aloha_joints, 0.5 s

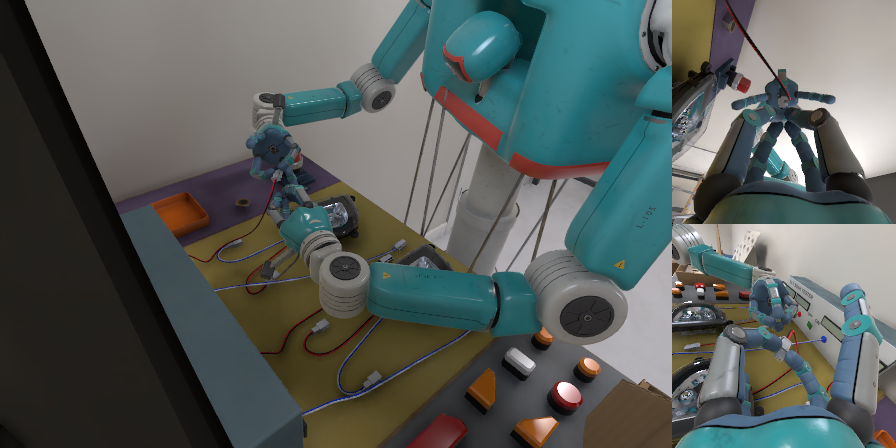R joints 21 17 -19 81 -77 68 -140, 444 -47 1023, 4 99 -12, 84 -9 -53, 9, tips 0 -12 111, 76 0 121, 0 10 110, -77 0 121. L joints 12 12 -20 83 -72 55 -15, 437 24 1014, 23 -97 4, 94 23 24, 7, tips 0 10 123, 10 0 123, 0 -10 123, -10 0 123. Torso joints 610. Base. Camera 497 575 1403, -20 -75 -63, -97 24 3
[0.215, 0.204, -0.356, 1.453, -1.262, 0.954, -0.262, 0.06, 0.000, 0.010, 0.123, 0.010, 0.000, 0.123, 0.000, -0.010, 0.123, -0.010, 0.000, 0.123, 0.358, 0.288, -0.331, 1.406, -1.340, 1.178, -2.452, 0.07, 0.000, -0.012, 0.111, 0.076, 0.000, 0.121, 0.000, 0.010, 0.110, -0.077, 0.000, 0.121, 0.610, 0.000, 0.000, 0.000]

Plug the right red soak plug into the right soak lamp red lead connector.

[0.215, 0.204, -0.356, 1.453, -1.262, 0.953, -0.262, 0.06, 0.000, 0.010, 0.124, 0.010, 0.000, 0.123, 0.000, -0.010, 0.123, -0.010, 0.000, 0.123, 0.359, 0.287, -0.330, 1.404, -1.338, 1.180, -2.455, 0.00, 0.000, -0.010, 0.110, 0.082, 0.000, 0.118, 0.000, 0.006, 0.108, -0.083, 0.000, 0.118, 0.610, 0.000, 0.000, 0.000]
